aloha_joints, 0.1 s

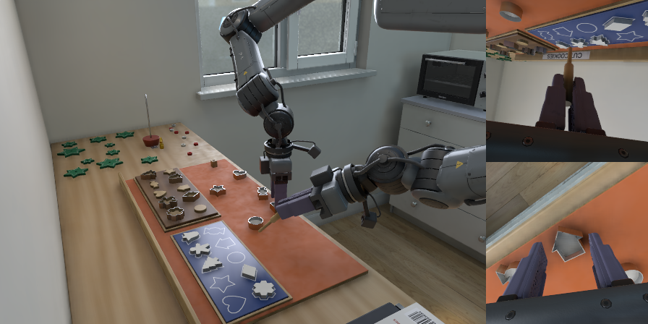R joints 48 49 -97 113 -61 -39 169, 269 -215 39, 0 0 -100, 42 91 0, 51. L joints 49 34 -118 110 34 -33 50, 376 -33 132, 59 -64 -50, 73 68 0, 11. Torso joints 768. Base. Camera 744 485 499, -44 -81 -39, -88 48 -3
[0.857, 0.597, -2.063, 1.923, 0.591, -0.584, 0.869, 0.12, 0.835, 0.861, -1.688, 1.974, -1.065, -0.683, 2.958, 0.55, 0.768, 0.000, 0.000, 0.000]

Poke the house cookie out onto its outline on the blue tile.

[0.857, 0.597, -2.063, 1.922, 0.591, -0.584, 0.869, 0.00, 0.818, 0.854, -1.693, 1.945, -1.030, -0.687, 2.923, 0.54, 0.768, 0.000, 0.000, 0.000]
